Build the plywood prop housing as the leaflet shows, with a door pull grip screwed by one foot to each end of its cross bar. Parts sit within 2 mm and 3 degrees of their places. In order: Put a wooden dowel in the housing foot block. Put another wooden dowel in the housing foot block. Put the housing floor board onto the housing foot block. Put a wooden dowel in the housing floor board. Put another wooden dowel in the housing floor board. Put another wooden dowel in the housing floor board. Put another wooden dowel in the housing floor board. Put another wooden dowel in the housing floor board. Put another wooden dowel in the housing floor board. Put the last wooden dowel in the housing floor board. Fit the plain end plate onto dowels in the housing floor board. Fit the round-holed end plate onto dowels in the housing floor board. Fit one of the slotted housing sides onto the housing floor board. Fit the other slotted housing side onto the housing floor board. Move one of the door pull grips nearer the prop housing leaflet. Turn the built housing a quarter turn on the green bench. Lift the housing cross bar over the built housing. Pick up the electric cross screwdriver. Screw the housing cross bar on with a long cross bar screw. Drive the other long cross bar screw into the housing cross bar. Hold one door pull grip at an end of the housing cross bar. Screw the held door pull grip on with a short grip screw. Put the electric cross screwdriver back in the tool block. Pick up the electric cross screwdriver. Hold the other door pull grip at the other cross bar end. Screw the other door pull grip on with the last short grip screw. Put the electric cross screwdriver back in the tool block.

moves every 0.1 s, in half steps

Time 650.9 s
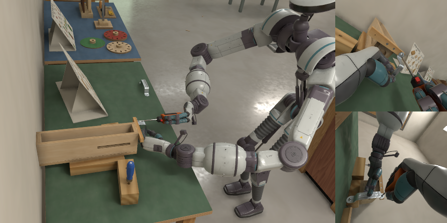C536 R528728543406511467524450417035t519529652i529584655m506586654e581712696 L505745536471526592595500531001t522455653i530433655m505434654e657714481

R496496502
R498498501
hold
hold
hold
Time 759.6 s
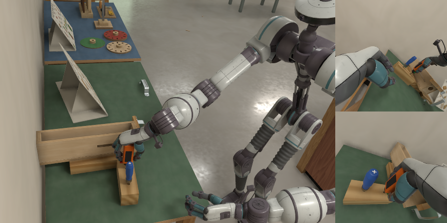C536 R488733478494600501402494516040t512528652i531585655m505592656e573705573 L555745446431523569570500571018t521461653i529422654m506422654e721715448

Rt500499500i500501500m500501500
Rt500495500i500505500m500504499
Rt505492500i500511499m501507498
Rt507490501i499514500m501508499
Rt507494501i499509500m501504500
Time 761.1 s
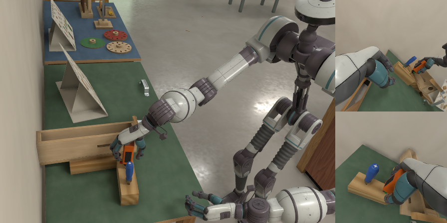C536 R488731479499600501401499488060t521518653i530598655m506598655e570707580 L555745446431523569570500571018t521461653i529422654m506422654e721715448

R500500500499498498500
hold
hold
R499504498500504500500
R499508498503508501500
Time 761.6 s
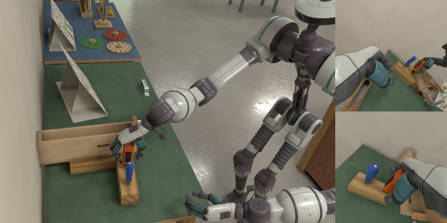C536 R488732479500600500401500489060t521518653i530598655m506598655e570707579 L555745446431523569570500571018t521461653i529422654m506422654e721715448

R500510496503508501500
R502506495501506502500
hold
R500502500
hold
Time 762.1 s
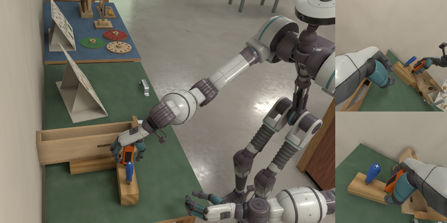C536 R488733478499600501400499492060t521518653i530598655m506598655e571707578 L555745446431523569570500571018t521461653i529422654m506422654e721715448

Rt500503500i500496500m500496500
Rt500505500i500495500m500495500
Ri500495500m500495500
Rt500504500i500494500m500495500
Rt500504500i500494500m500495500
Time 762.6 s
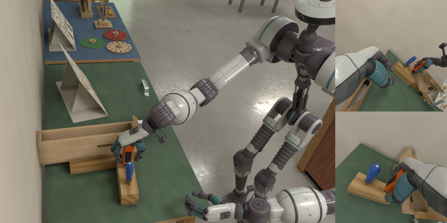C536 R488733478499600501400499492048t521523653i530591655m506592655e571707578 L555745446431523569570500571018t521461653i529422654m506422654e721715448

Rt500504500i500494500m500494500
Rt500504500i500499500m500494500
Rt500504500m500500499
Rt500504500m500501499
Rt500504500
Rt500504500
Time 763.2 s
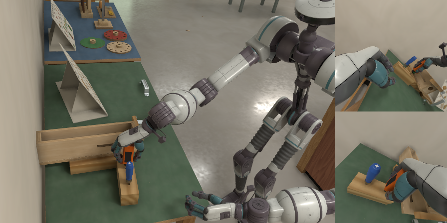C536 R488733478499600501400499492041t521529653i530590655m506590654e571707578 L555745446431523569570500571018t521461653i529422654m506422654e721715448

Rt500505500
Rt500505499i500494499m500498500
Rt502520495i500485497m500493498
Rt503533488i499476493m500488496
Rt504537486i499473492m500487496
Rt504537486i499473492m500486496
hold
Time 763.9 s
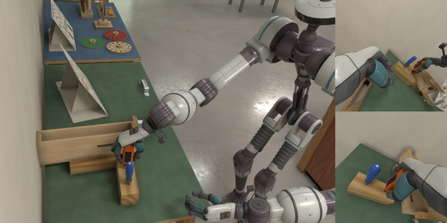C536 R488734478499600501400499492035t521533653i529588655m505589654e571707578 L555745446431523569570500571018t521461653i529422654m506422654e721715448

hold
hold
hold
hold
hold
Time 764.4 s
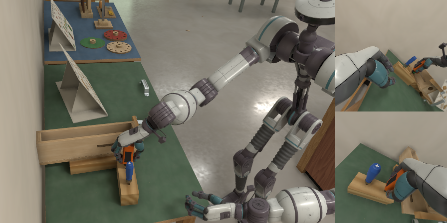C536 R488733478499600501400499492035t521533653i529588655m505589654e571707578 L555745446431523569570500571018t521461653i529422654m506422654e721715448

R500478500e491486500 L516500510
R500458500 L533500522
R500438500 L552498535
R503440501 L565498544
R502436499 L569502547
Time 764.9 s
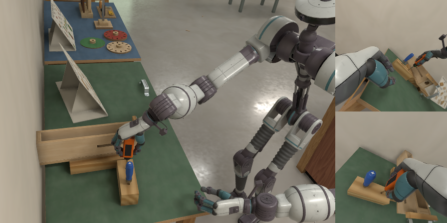C536 R488724478499600501400499492035t521533653i529588655m505589654e569703577 L565745452431523568570499571018t521461653i529422654m506422654e732714449

R502434499503500501500 L563502543
R502424499504496503500 L547500533
R504422498503490507500 L533500522
R511432499506482513500 L518500514
R523456498510474517500e487502524
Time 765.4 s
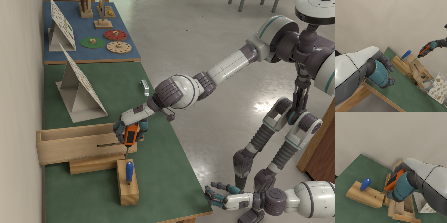C536 R490705478492600504402493483035t521533653i529588655m505589654e566697576 L576745460431523568570500571018t521461653i529422654m506422654e743713451

R533474495511468519500
R539478494511468519500
R548482495511468519500
R553480495512468521500
R557480495510468520500
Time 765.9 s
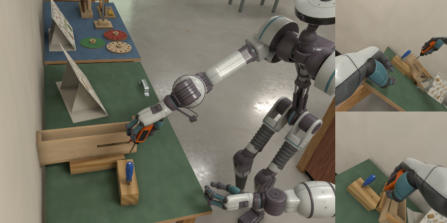C536 R501699477471595509414478454035t522533653i529588655m505589654e564702584 L576745460431523569570499571018t521461653i529422654m506422654e743714451

R558480496511468519500t503537487
R558480496511468519500
R558478496511468519500e489506532
R556478497511470519500e487502533 L500500500
R556476497511470519500
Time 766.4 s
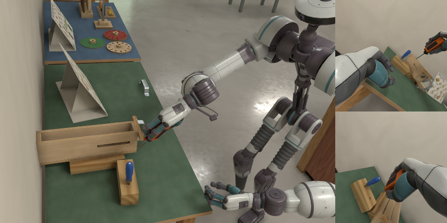C536 R515694476451587508435470430035t521532653i529588655m505588654e562705593 L576745459431523569570499571018t521461653i529422654m506422654e743714451

R554478496511468519500
R549478496511468519500
R544478499511468519500
R541478498510468517500
R538482500510470517500
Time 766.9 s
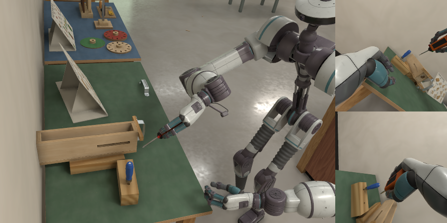C536 R526688475435576499464469412035t521532653i529588655m505588654e559704600 L576745459431523569570499571018t521461653i529422654m506422654e743714451

R533484500510472517500
R525488501509476514500
R518490500504484509500
R509494500502492504500
Re494494505
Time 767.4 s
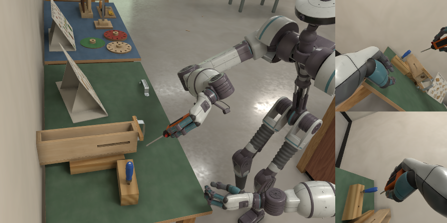C536 R531686475429570493481471406035t521532653i529588655m505588654e557703605 L576745460431523569570499571018t521461653i529422654m506422654e743714451

hold
Rt502537486
hold
hold
B499498496
B497494485
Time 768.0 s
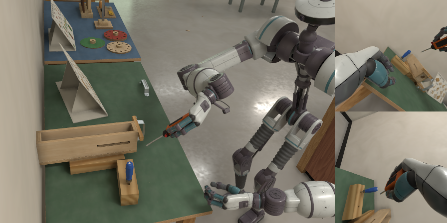C536 R531686475429570493481471406035t521532653i529588655m505588654e556702606 L576745460431523569570499571018t521461653i529422654m506422654e743714451

B494488468
B491482451
B488477439
B486475431
B485474429
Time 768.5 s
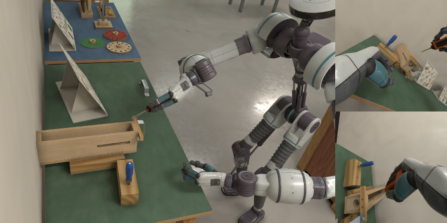C536 R510686518429570506464471411035t521532653i529588655m505588654e559702642 L552745494444523580582499557018t521461653i529422654m506422654e716714456

B485475431
B487477438
B490481448
B493486463
B496493480
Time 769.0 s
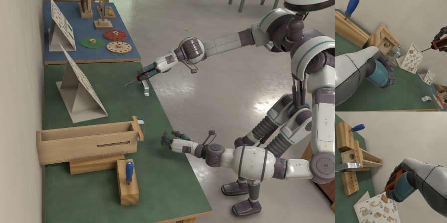C536 R498686571432570519447470421035t521532653i529588655m505588654e570702683 L534745540462523590592500539018t521461653i529422654m506422654e686714469

hold
hold
hold
hold
hold
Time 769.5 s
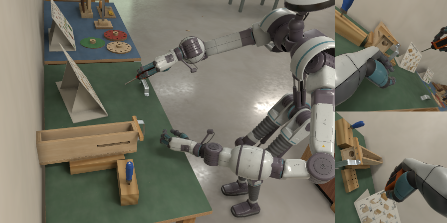C536 R498686572432570521446471421035t521532653i529588655m505588654e571702684 L533745541463523590592499539018t521461653i529422654m506422654e684714469

hold
hold
hold
R511512504504494503500 L491476500494504501500
R520524510509486505500 L484450503486506502500
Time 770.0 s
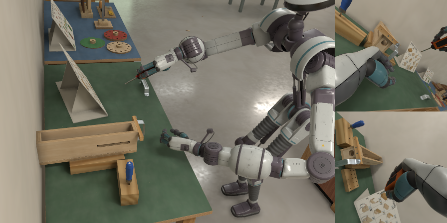C536 R498687573431569520447471420035t521532653i529588655m505588654e571703685 L533744542464524590593500538018t521461653i529422654m506422654e683712468

R525532515512482506500 L477432502480508505500
R526532517511482504500 L478436504479508503500
R527534514509482505500 L477434502479510503500e452410465
R526532512510482506500 L478434500479510503500e458414472
R527536514512482506500 L476440501479510503500e458420478
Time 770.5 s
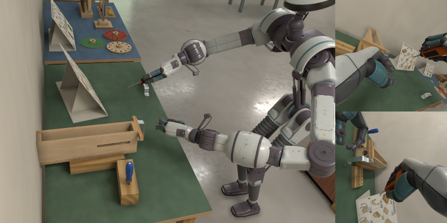C536 R504695576424564515462477410035t521532653i529588655m505588654e575705697 L527728542469538587595509530018t521461653i529422654m506422654e671690459

R527534514512482506500 L474436501479508503500e459426484
R528536517512480506500 L470434503477510502500e463440491
R535546518514476506500 L463424507471512505500e460458499
R540554523517470507500 L452418507467514505500e450464506
R543560526520468508500 L448420507465516506500e441466511
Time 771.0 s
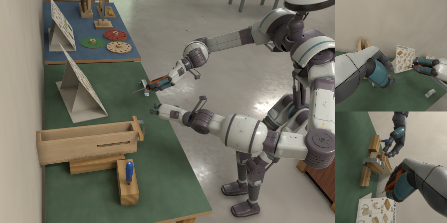C536 R513707580418557507483487402035t521532653i529588655m505588654e580706711 L519711543476556579597518517018t521461653i529422654m506422654e661676457

R542556527520468508500 L444426507465516506500
R543560524520468508500 L445440511465516506500
R543558524518468509500 L443448510463514507500
R543558526518468509500 L440458509463514507500
R542558527520470508500e516468557 L438468510465516506500
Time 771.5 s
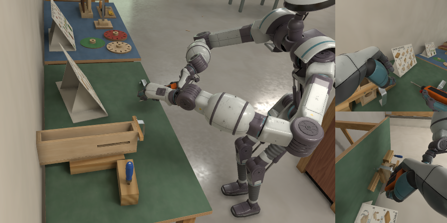C536 R523721586413548492512503401035t521532653i529588655m505588654e587702727 L504697544482577561597526496018t521461653i529422654m506422654e643669462

R540560523520470508500 L439478512465516506500
R540560514520470508500 L439490512464514508500e430472538
R539564494518474509500 L439502512464514508500e433474541
R534562473516480510500 L438508510464514508500e433480545
R525556450512490507500 L441520511465514506500e434484547
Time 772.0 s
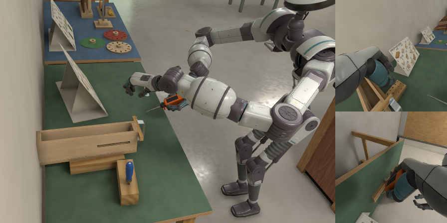C536 R533737586412542478533521408035t521532653i529588655m505588654e589699733 L488696546484592536593527474018t521461653i529422654m506422654e625663473

R514544436508498507500 L441532511465514506500e437488550
R507532432505504506500 L443540510463516507500e442492550
R506526433503506505500 L445548511464516508500e445494551
R506524433500506504500 L448562512464514508500
R502520435500506504500 L451568513464514508500
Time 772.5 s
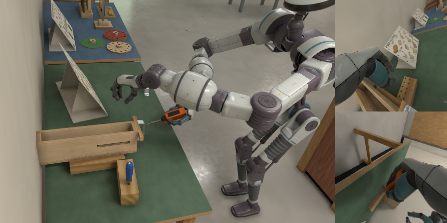C536 R535746570409538482530527408035t521532653i529588655m505589654e586712715 L473708548482598509586520454018t521461653i529422654m506422654e610661486

R502522435500508504500 L455582513463514507500
R502524435501508506500 L457592512463514507500
R503524432501508506500 L458598509464516508500e461522558
R502522435501508506500 L462596509466514508500e465522557
R504520438500506504500 L470584508472512507500e472522549
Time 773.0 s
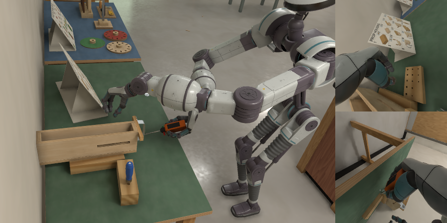C536 R535752554407533488523529407035t521532653i529588655m505589654e587723695 L462728549477596484579509439018t521461653i529422654m506422654e599666502

R505518446500506504500 L479570508478510506500
R502510462 L487544504485506505500
R502506477 L495526503490504503500
R502504490 L496512502
R502502495500500500500 L498506501498500501500
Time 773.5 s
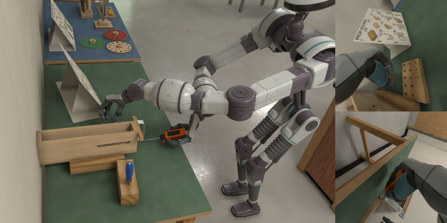C536 R536756544405531491518530406035t521532653i529588655m505589654e589727685 L458741549472592471574502433018t521461653i529422654m506422654e595670508

L500504500
hold
hold
hold
hold
R494502501
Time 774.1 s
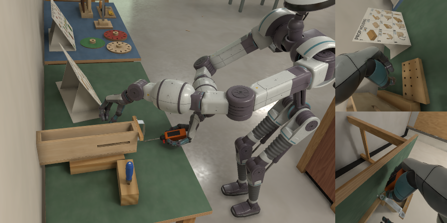C536 R536756544405531491518530406035t521532653i529588655m505589654e589727685 L458742549472591471574502433018t521461653i529422654m506422654e595670508

R487506500
R482508500498500501500
R484508499
R485508501501500502500e496494497
R485506501501500502500e494494496
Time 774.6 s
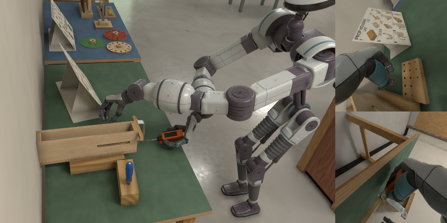C536 R532758543405530491518530406035t521532653i529588655m505589654e589727684 L458742549472591471574502433018t521461653i529422654m506422654e595670509

R485506501e496496497
R487510500e499500498
R490502498e499498498
Re499498498
hold
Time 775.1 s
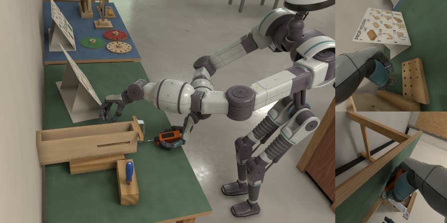C536 R529760543405529491518530406035t521532653i529588655m505589654e589727684 L458742549472591471574502433018t521461653i529422654m506422654e595670509

hold
hold
R498500501
R496500502
R496498500
R496498500
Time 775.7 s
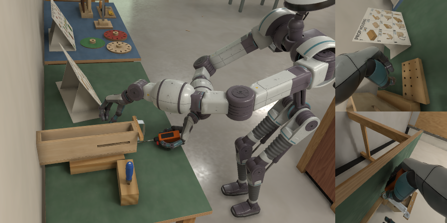C536 R528760543405529491518530406035t521532653i529588655m505589654e588727684 L458742549472591471574502433018t521461653i529422654m506422654e595670509

R496498500
R496500500
R496498500
R496498500
R496498500
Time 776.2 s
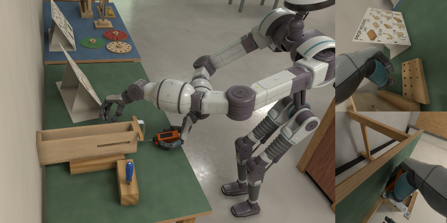C536 R527760543405529492518530406035t521532653i529588655m505589654e588726684 L458742549472591471574502433018t521461653i529422654m506422654e595670509

R497500499
hold
hold
R500498500
hold
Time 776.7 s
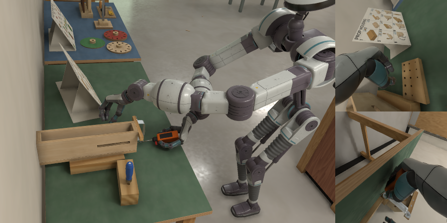C536 R526760543405529491518530406035t521532653i529588655m505589654e588726683 L458742549472591471574502433018t521461653i529422654m506422654e595670509

hold
R497500499
R493498499
R491498500
R491498500
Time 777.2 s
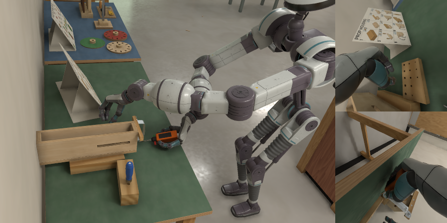C536 R525760543405529491518530406035t521532653i529588655m505589654e588726683 L458742549472591471574502433018t521461653i529422654m506422654e595670509

R493500499
R492498497
R492498497
R491498500
Rt502537487m501486495
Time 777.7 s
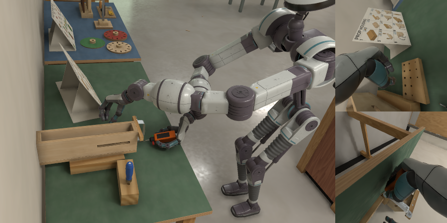C536 R523760543405529491518530406035t521532653i529588655m505589654e587725682 L458742549472591471574502433018t521461653i529422654m506422654e595670509

hold
hold
R497498499
R493498499
R490498498
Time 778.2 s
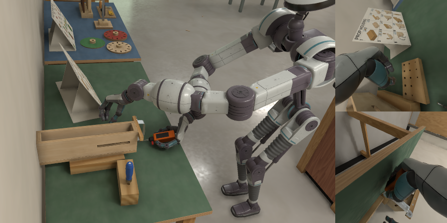C536 R522760543405529491518530406035t521532653i529588655m505588654e587725682 L458742549472591471574502433018t521461653i529422654m506422654e595670509

R490500498
R491500500
R493498499
R493498499
R490498498
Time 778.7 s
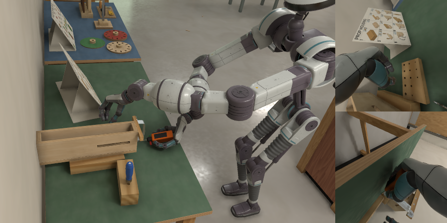C536 R520760542405529491518530406035t520532653i529588655m505588654e586724682 L458742549472591471574502433018t521461653i529422654m506422654e595670509

R491498500
R491498500
R491498500
R490498498
R490498498
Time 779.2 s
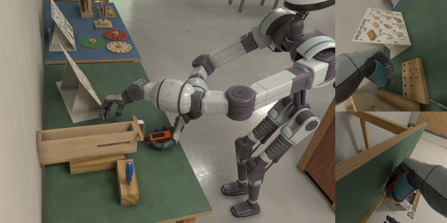C536 R517760542405529492518530406035t520532653i529588655m505588654e585723681 L458742549472591471574502433018t521461653i529422654m506422654e595670509

R491500500
R491498500
R491498500
hold
hold
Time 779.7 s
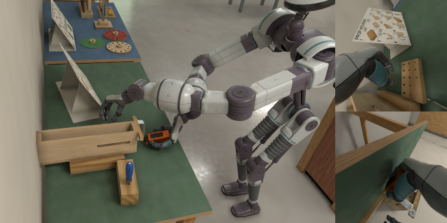C536 R515760542405529491518530406035t520532653i529588655m505588654e585723680 L458742549472591471574502433018t521461653i529422654m506422654e595670509

R500500500
Re496496500
hold
hold
R500500504500498500500 L503510501496498497500
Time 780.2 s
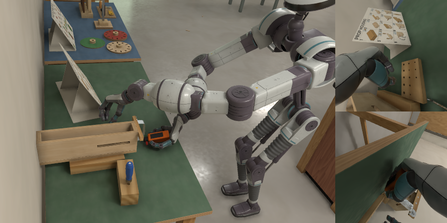C536 R515760542405529491518530406035t520532653i529588655m505588654e584722680 L458742549472591471574501433018t521461653i529422654m506422654e595670509

R499500507498496501500 L507520501495496494500
R498500510498494501500 L511528504492496493500
R498498510500492500500 L510528502491496491500
R499498507500492500500 L508528503491496491500
R499500507500494500500 L510528502491494491500
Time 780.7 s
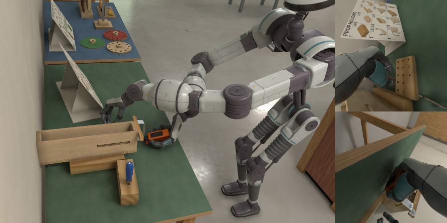C536 R515760544405528486523530407035t520532653i529588655m506588654e583721684 L460749549480591463577491436018t521461653i529422654m506422654e593671512

R500500509500494500500 L510528502492494493500
R498498510501494502500 L510524502494496492500
R499498507500494500500 L507518501495496494500
R499500507500494500500 L505514502496498495500
R500500509500492500500 L502508499
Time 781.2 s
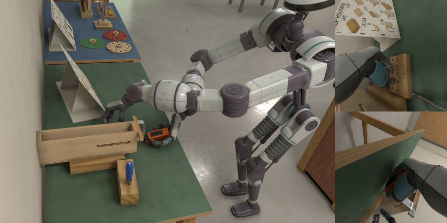C536 R514760545406527481527530409035t520532653i529588655m506588654e582719688 L462754549486590458578484439018t521461653i529422654m506422654e592673516

R500500509500494500500 L502504499499498498500
R498498505500496500500 L500502500
L501500502500500500500
hold
hold
